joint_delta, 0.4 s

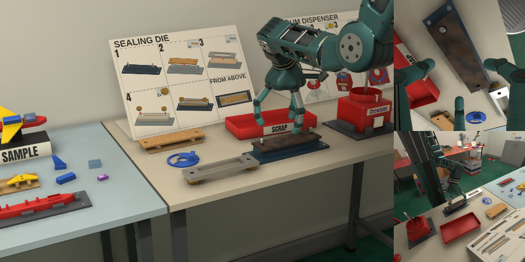R joints 19 19 75 -37 -76 -110, 478 -203 83, 3 0 -100, -9 100 0, 91, tips 0 -54 152, 47 27 152, -47 27 152. Torso joints 810. Base. Camera -109 801 517, 61 -70 -37, -76 -65 -4

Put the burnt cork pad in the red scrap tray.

R505516464496505498501t500500500i500500500m500500500
